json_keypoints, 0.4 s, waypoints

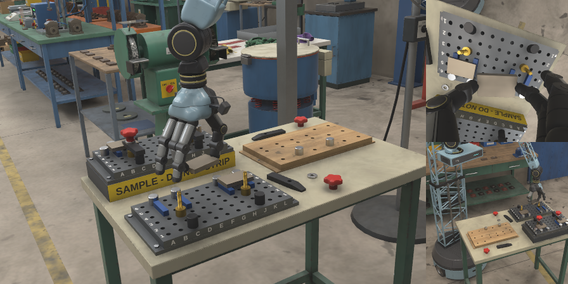R 681 380 136, 0 0 -100, 13 99 0, 73, tips 0 -49 176, 30 94 177, 0 47 177, -30 95 176. Camera -29 1169 570, 60 -72 -35, -78 -63 -6
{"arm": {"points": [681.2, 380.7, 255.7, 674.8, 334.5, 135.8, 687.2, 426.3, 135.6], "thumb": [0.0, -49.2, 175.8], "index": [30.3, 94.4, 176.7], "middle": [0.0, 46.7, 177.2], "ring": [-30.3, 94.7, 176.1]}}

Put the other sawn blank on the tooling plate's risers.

{"arm": {"points": [717.0, 442.7, 221.4, 704.2, 406.5, 101.2, 730.2, 480.1, 101.6], "thumb": [0.0, -13.9, 166.8], "index": [30.3, 94.3, 176.8], "middle": [0.0, -3.6, 160.8], "ring": [-30.3, 94.5, 176.2]}}
